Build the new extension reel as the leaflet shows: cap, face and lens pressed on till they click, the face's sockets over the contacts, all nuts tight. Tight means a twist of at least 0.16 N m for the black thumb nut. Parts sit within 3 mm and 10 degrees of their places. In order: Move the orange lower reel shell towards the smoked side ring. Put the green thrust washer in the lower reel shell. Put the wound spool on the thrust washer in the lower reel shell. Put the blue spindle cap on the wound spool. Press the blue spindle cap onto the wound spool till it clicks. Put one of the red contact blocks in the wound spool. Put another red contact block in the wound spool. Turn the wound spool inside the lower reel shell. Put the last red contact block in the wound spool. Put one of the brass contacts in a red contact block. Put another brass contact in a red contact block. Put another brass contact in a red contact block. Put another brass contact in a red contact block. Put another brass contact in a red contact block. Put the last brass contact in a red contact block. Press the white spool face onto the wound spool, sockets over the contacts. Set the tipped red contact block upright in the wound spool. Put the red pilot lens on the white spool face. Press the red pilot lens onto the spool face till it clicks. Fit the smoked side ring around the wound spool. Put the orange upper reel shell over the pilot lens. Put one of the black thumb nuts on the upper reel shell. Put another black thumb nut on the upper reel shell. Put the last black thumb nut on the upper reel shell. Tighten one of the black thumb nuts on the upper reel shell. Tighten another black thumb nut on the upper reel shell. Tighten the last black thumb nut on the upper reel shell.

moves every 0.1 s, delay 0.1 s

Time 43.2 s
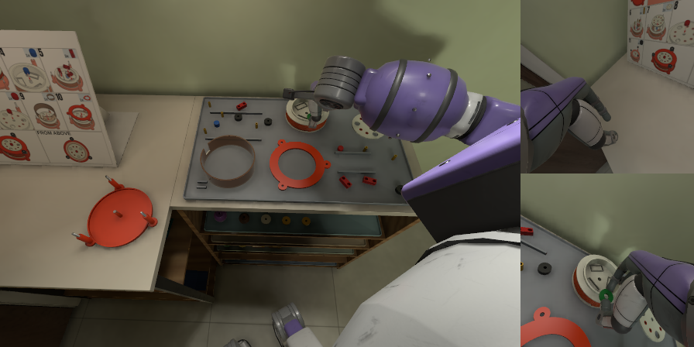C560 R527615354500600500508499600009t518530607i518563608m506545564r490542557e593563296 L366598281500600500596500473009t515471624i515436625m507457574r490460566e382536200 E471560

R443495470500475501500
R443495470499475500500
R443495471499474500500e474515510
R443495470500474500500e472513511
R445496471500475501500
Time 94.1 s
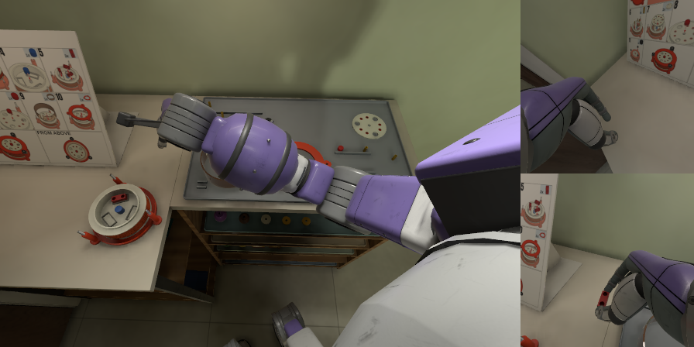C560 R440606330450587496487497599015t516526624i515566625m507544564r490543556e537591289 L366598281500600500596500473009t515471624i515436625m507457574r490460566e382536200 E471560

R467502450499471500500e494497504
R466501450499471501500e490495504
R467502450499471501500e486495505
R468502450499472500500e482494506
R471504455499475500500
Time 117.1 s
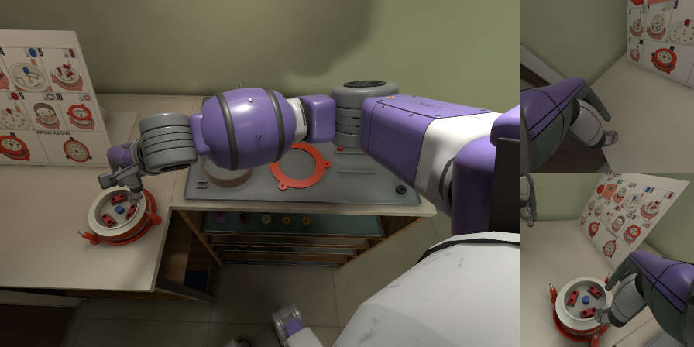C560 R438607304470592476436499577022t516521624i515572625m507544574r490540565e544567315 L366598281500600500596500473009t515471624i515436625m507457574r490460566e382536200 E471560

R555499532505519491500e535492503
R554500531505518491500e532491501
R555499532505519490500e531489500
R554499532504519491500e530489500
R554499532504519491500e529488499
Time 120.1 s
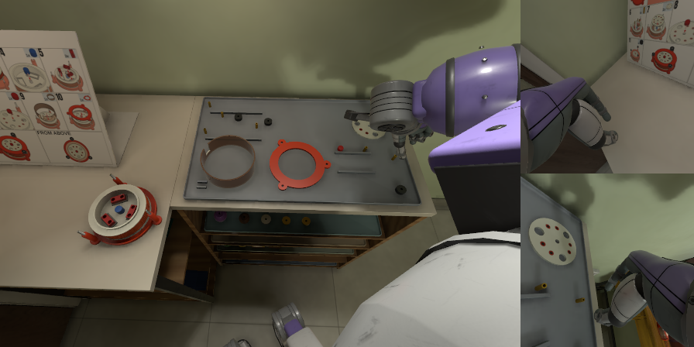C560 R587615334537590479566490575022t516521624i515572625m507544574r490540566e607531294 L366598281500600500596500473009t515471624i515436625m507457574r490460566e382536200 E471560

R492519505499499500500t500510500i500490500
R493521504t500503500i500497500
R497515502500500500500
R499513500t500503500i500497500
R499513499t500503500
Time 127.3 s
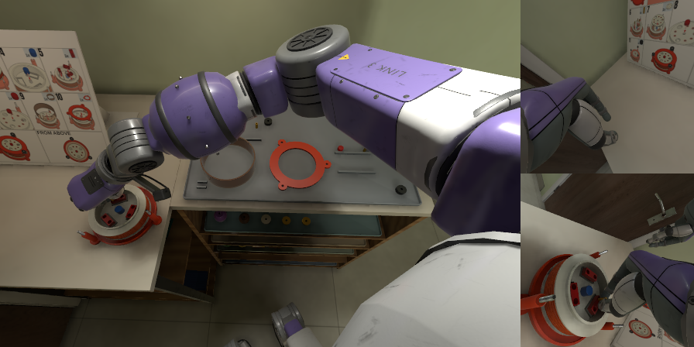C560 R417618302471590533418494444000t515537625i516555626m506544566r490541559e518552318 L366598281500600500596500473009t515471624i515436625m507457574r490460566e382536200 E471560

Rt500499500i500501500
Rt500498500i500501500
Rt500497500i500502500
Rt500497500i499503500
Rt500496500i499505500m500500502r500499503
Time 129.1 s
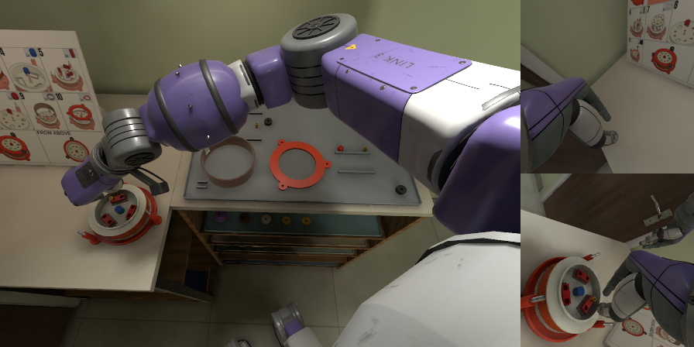C560 R420610304472590534416494446005t515532624i516561625m507544574r490540566e524548322 L366598281500600500596500473009t515471624i515436625m507457574r490460566e382536200 E471560

R551491523500514500500
R557497526499516500500e557502505
R558497526499516500500
R558497526500516500500
R556497525500516500500
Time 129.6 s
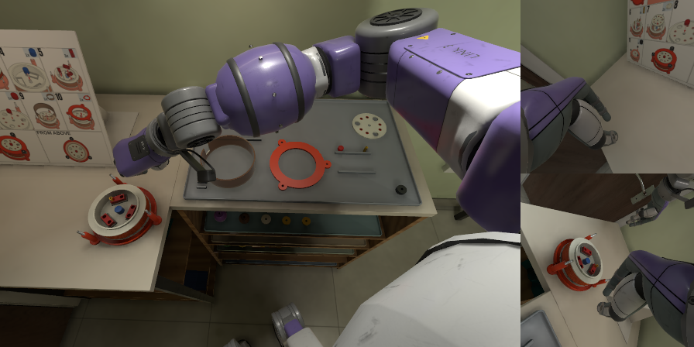C560 R447605316481590539405493469005t515532624i516561625m507544574r490540566e553549323 L366598281500600500596500473009t515471624i515436625m507457574r490460566e382536200 E471560

R556498525500516500500
R557497526500515500500
R558497526500516500500e551486484
R557497525499515500500
R558500521499513500500
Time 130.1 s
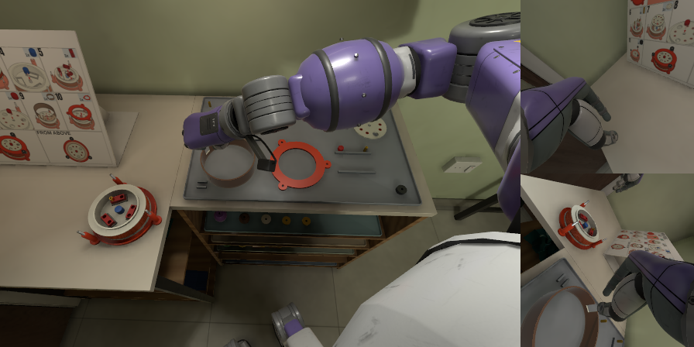C560 R477604329491590543400492496005t515532624i516561625m507544574r490540566e580544316 L366598281500600500596500473009t515471624i515436625m507457574r490460566e382536200 E471560

R559502517500510500500
R562504513500507500500
R562506509500504500500
R562507507500503500500
R562507507
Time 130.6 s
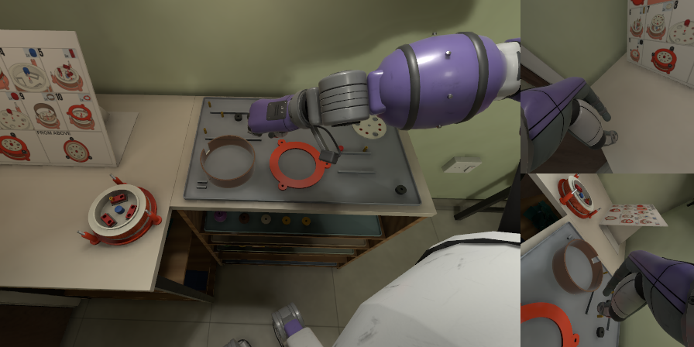C560 R508606336497590544401492510005t515532624i516561625m507544574r490540566e603533300 L366598281500600500596500473009t515471624i515436625m507457574r490460566e382536200 E471560

R563507508500503500500
R563507508499503500500
R563507507499503500500
R563507508500503500500
R562507507500503500500
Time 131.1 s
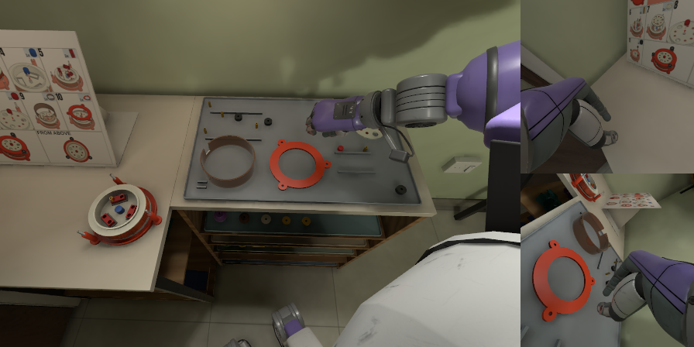C560 R540609340498590543401491514005t515532624i516561625m507544574r490540566e613520284 L366598281500600500596500473009t515471624i515436625m507457574r490460566e382536200 E471560

R563508508500503500500
R556510507500503500500
R546512506
R528509503
R510504501500501500500
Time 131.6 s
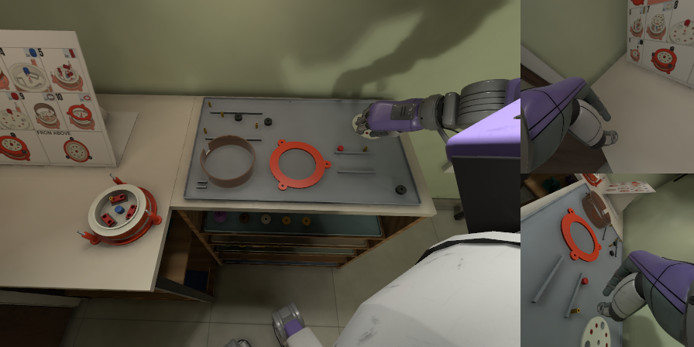C560 R568614344500590544402491519005t515532624i516561625m507544574r490540566e614514281 L366598281500600500596500473009t515471624i515436625m507457574r490460566e382536200 E471560

hold
hold
hold
hold
R499511496t500498500i500502500
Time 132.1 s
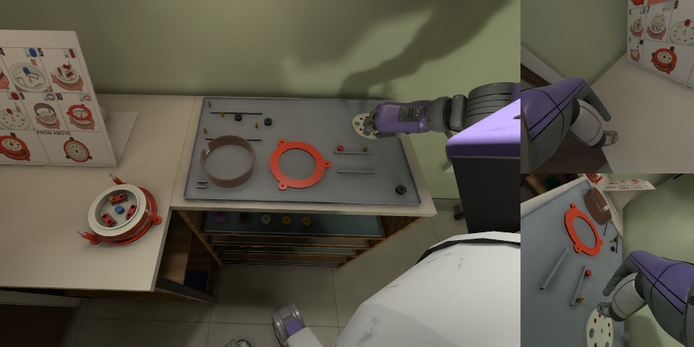C560 R568614344500590544402491519005t515532624i516561625m507544574r490540566e614514281 L366598281500600500596500473009t515471624i515436625m507457574r490460566e382536200 E471560

R497520493499500500500
R497522494
R500517497
R501514499
R500513500
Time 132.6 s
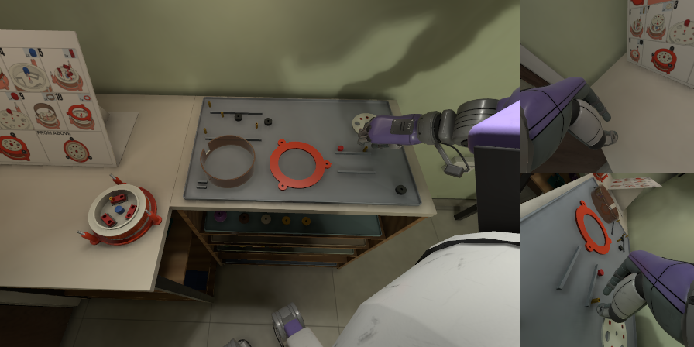C560 R568623341500590543402491519008t515531624i516562625m507544574r490540566e614520283 L366598281500600500596500473009t515471624i515436625m507457574r490460566e382536200 E471560

R500508500
hold
hold
hold
Rt500504500i500496500
hold
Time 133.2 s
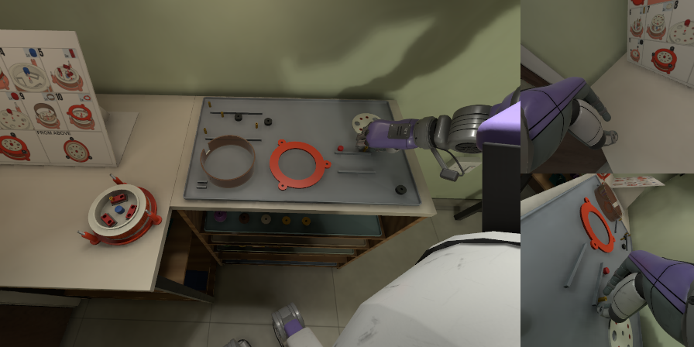C560 R568625342500590543402491519006t515531624i516561625m507544574r490540566e614522284 L366598281500600500596500473009t515471624i515436625m507457574r490460566e382536200 E471560

Ri500496500
Rt500503500i500496500
Ri501496500
Rt500503500i501496500
Rt500503500i500498500
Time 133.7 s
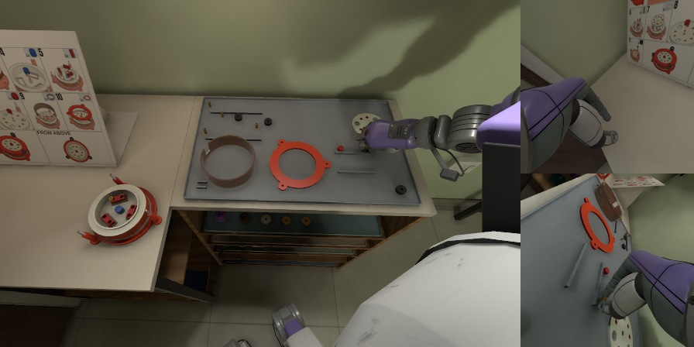C560 R568625342500590543402491519000t515536624i516556626m507544574r490540566e614522284 L366598281500600500596500473009t515471624i515436625m507457574r490460566e382536200 E471560

Ri500497499
Rt501504499i501494498m500500497r500500497
hold
R500497500t501506498i501493498m500500497r500500497
R500491500m500500497r500500497
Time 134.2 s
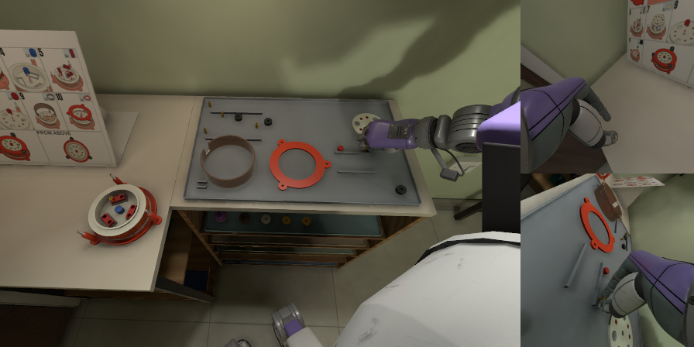C560 R568625341500590543402491519000t515536624i516555626m507544571r490540563e614522283 L366598281500600500596500473009t515471624i515436625m507457574r490460566e382536200 E471560

R497478500m500500497
R492462499m500500497r500501498
R478461497500498500500
R458476494500495500500
R443489493500494500500t500505499m500500499r500501499
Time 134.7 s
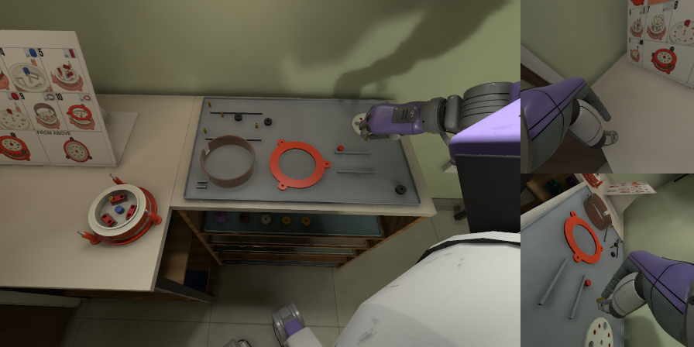C560 R559611340499590543402491517000t516537624i516555626m507544567r490541560e614513280 L366598281500600500596500473009t515471624i515436625m507457574r490460566e382536200 E471560

R438495492500494501500
R438495491500494501500
R439495490500493500500
R440495492500493500500
R439495492500494500500
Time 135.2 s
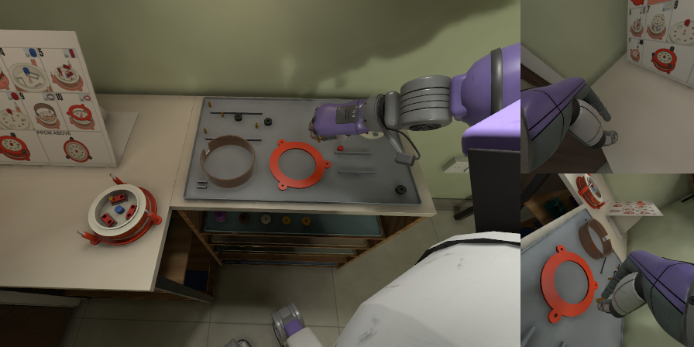C560 R527608336494590542401491505000t515536624i516554626m507544567r490542559e610525290 L366598281500600500596500473009t515471624i515436625m507457574r490460566e382536200 E471560

R439495492500494501500
R439495491501494501500e471530532
R440495491501494500500
R439494492500494500500
R439496489500495500500
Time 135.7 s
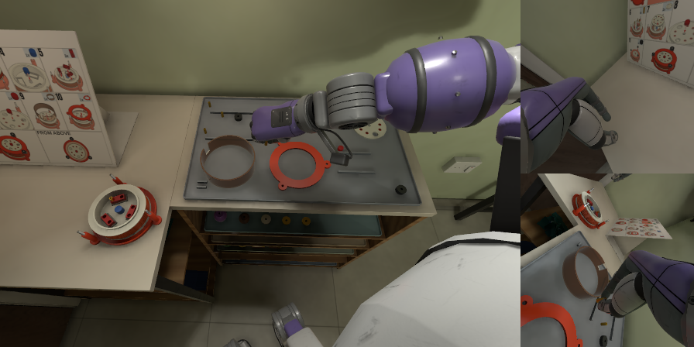C560 R495605331490590542401491495000t515536624i516554626m507544567r490542559e595540306 L366598281500600500596500473009t515471624i515436625m507457574r490460566e382536200 E471560

R440497486500499500500
R441499482500502500500
R441500479500505501500e442533518
R441501477501507501500e437532513
R440501475501508500500e432530508
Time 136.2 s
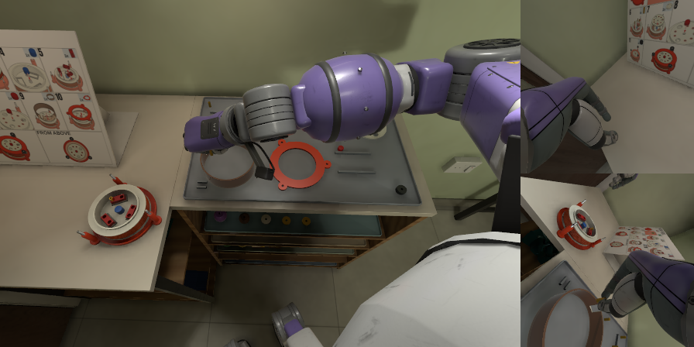C560 R465605322491590542400491499000t515536624i516554626m507544567r490542559e566556317 L366598281500600500596500473009t515471624i515436625m507457574r490460566e382536200 E471560

R443501477500507500500
R441502476500507500500
R442502476500507500500
R442502476501507500500e432513485
R444503477501507501500e436509481
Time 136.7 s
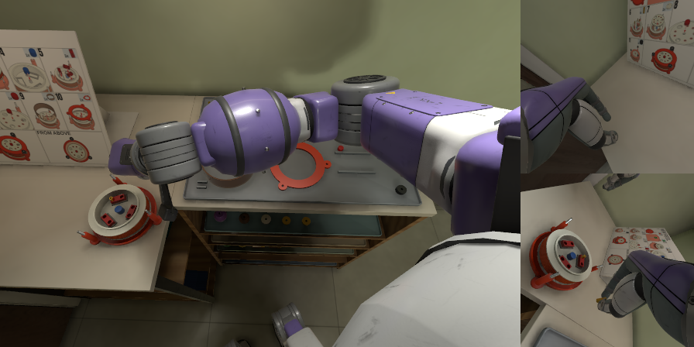C560 R435606310497590543401491512000t515536624i516554626m507544567r490542559e531568314 L366598281500600500596500473009t515471624i515436625m507457574r490460566e382536200 E471560

R450506480501506501500e445506479
R464507485500504501500
R483504493
hold
R501501501500500500500
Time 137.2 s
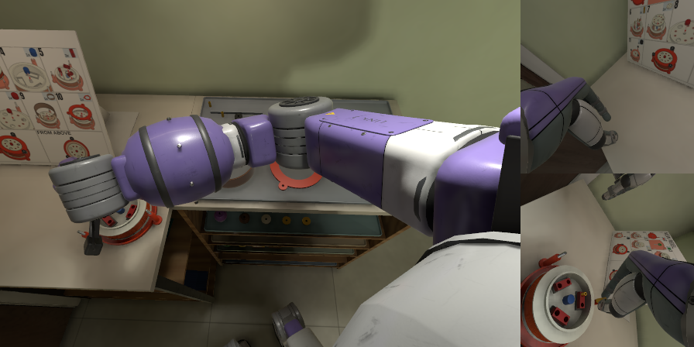C560 R420608304499590543402490519000t515536624i516554626m507544567r490542559e515569307 L366598281500600500596500473009t515471624i515436625m507457574r490460566e382536200 E471560

hold
hold
R499508501501500498500
R500516502501500497500
R500521501
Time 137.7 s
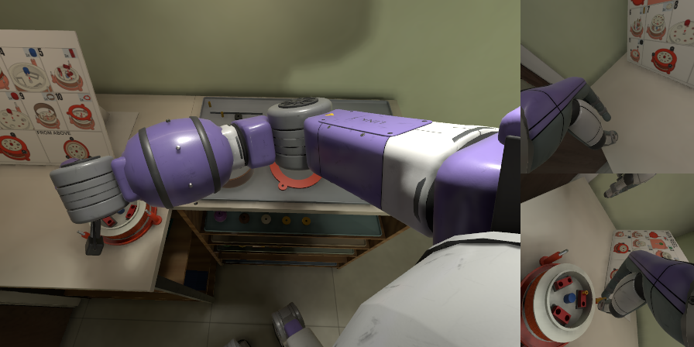C560 R420611304502590544402493519000t515536624i516554626m507544567r490542559e514570306 L366598281500600500596500473009t515471624i515436625m507457574r490460566e382536200 E471560

R500520500
R500514499
R500507500
R500504500
R500504500
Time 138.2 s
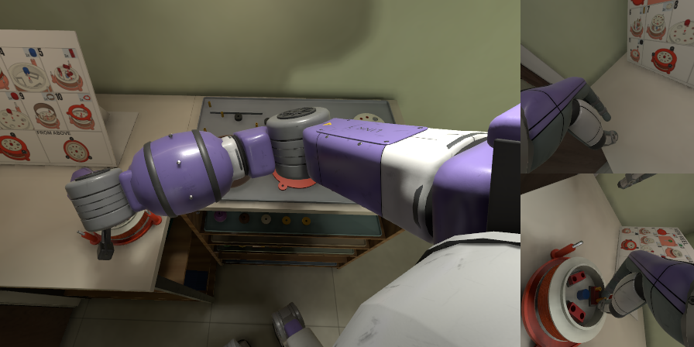C560 R420617304502590544402493519000t515536624i516554626m507544567r490542559e514572304 L366598281500600500596500473009t515471624i515436625m507457574r490460566e382536200 E471560

hold
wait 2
R500500501500500499500t500503499i500498499
Rt501500500i500499500
R500500500500500500500t500499500i500501500
Rt500498500i500501500
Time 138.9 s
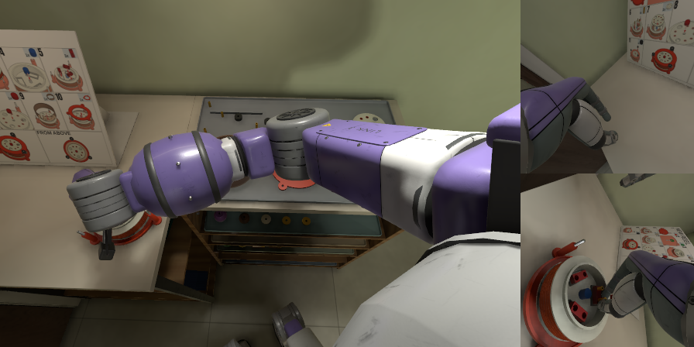C560 R420618304503590544402494519000t516536625i516555626m507544567r490542559e514573304 L366598281500600500596500473009t515471624i515436625m507457574r490460566e382536200 E471560

R500500500t500498500i500502500
Rt500497500i500503500
Ri500504500m500500502r500500501
Rt499500500i499504500r500499504
Rm500501503r500499505
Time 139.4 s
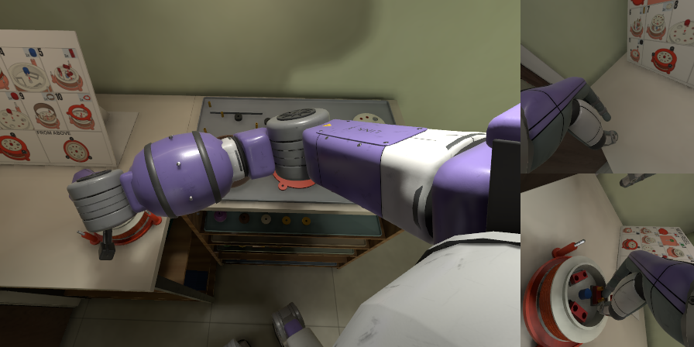C560 R420618304502590544402494519004t515532625i516559626m507544568r490542560e514573304 L366598281500600500596500473009t515471624i515436625m507457574r490460566e382536200 E471560

Rt500501500m500500502
Rm500500502
Ri500501500
Rm500500502
Rm500499501
hold
R500495500
R500486500
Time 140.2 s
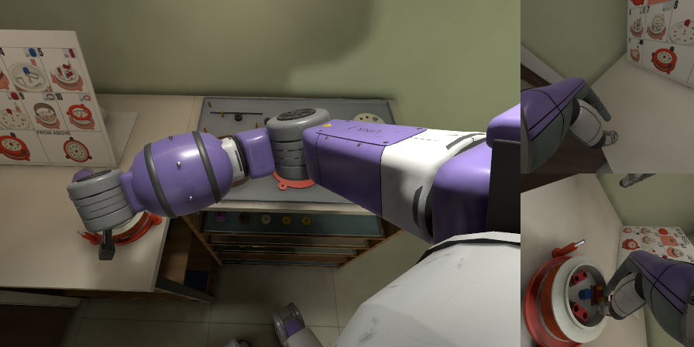C560 R420618304502590544402494519004t515533625i516560625m507543572r490541564e514572304 L366598281500600500596500473009t515471624i515436625m507457574r490460566e382536200 E471560

R505477507500501500500m500500501
R514474519500503500500m499500502r500499501e512487517
R525478533500505500500e524486521
R532488543500506501500e534490519
R536496549500506501500m500500501r500500501e540492517
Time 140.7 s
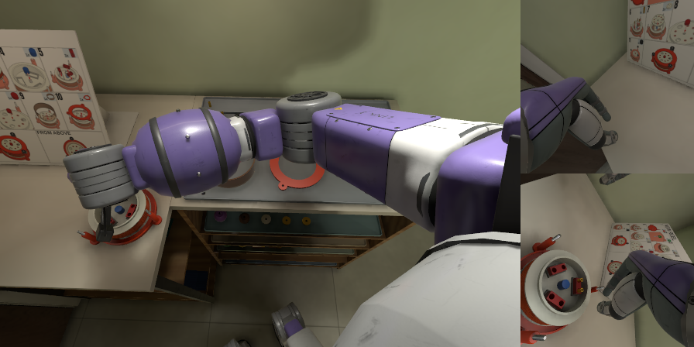C560 R427607313504590544403493523004t515533625i516561625m506543574r490540565e523567312 L366598281500600500596500473009t515471624i515436625m507457574r490460566e382536200 E471560

R538500550500507500500e540493515
R538502550499507500500e539493512
R537505550499507501500e537493508
R538508551500507501500e536493506
R538510550501507501500e532494504
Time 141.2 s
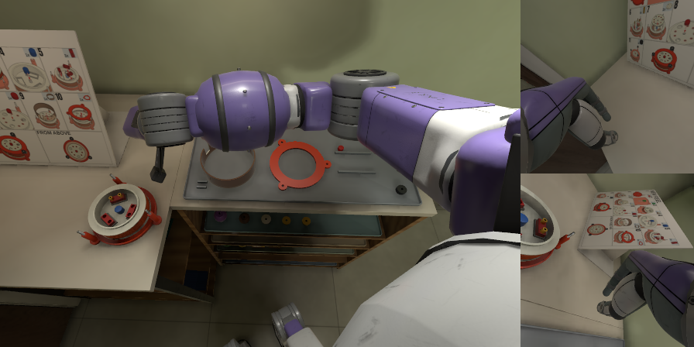C560 R446608339508590542406492534004t515533625i516561625m506543574r490540566e542564317 L366598281500600500596500473009t515471624i515436625m507457574r490460566e382536200 E471560

R536513547500507501500e528495502
R531515541500506501500
R521512529500504500500
R511508515
R503502504500501500500
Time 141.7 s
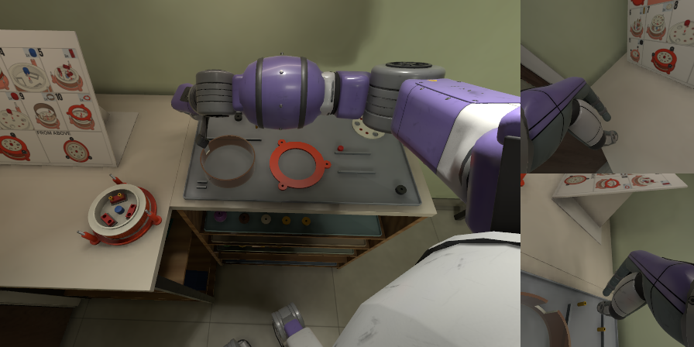C560 R461614359511590542410491543004t515533625i516561625m506543574r490540566e552562318 L366598281500600500596500473009t515471624i515436625m507457574r490460566e382536200 E471560

hold
hold
R497509496t500498500i500502500
R495518492
R496521493
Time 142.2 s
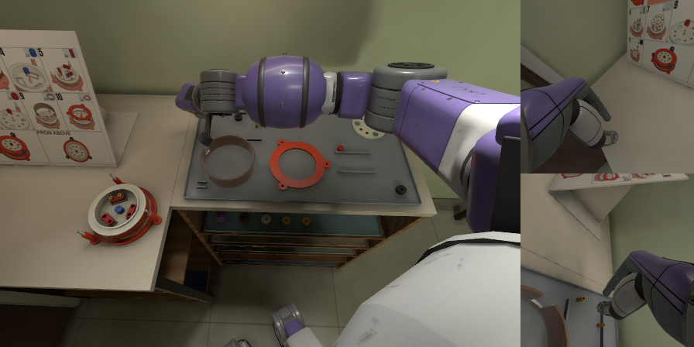C560 R461617358511590542411491544005t515532625i516562625m506543574r490540566e551564316 L366598281500600500596500473009t515471624i515436625m507457574r490460566e382536200 E471560

R498517496
R500514499
R500512500
R500508500
hold
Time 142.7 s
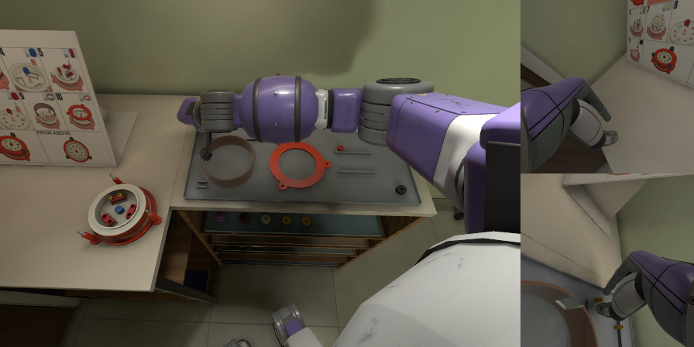C560 R460625357511590542411491544007t515531625i516562625m506543574r490540566e550567314 L366598281500600500596500473009t515471624i515436625m507457574r490460566e382536200 E471560

R500500500
hold
Rt500504500i500497500
Rt500506500i500495500
Rt500506500i500495500
Rt500506500i500495500
Rt500505500i501495500
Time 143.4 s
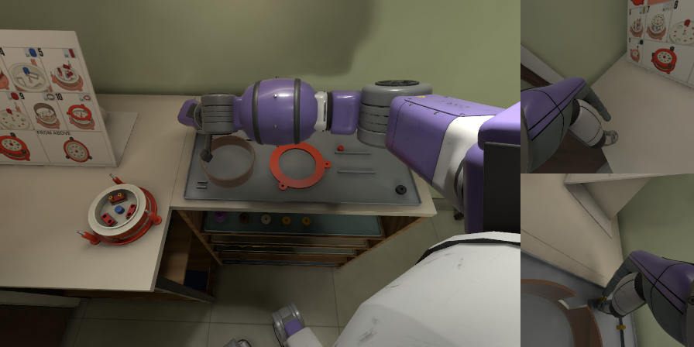C560 R460625357511590542411491544000t515537625i516558626m506543574r490540566e550568314 L366598281500600500596500473009t515471624i515436625m507457574r490460566e382536200 E471560

Rt500502499i500498499
Rt501506497i501493497m500500498r500500498
Rm500500497r500500497
R500499500t501507498m500500497r500500497
R500493500m500500497r500500497
